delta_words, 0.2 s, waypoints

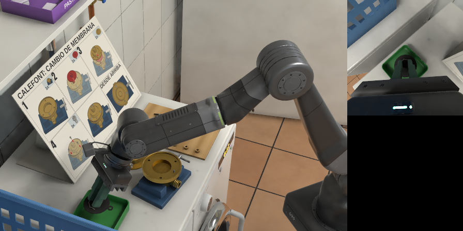R -180 1078 909, -45 86 -26, -50 0 86, 15. Camera 1152, 1 66 75, 100 -1 0

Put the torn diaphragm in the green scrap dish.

R down 9 ccw 1 close 14
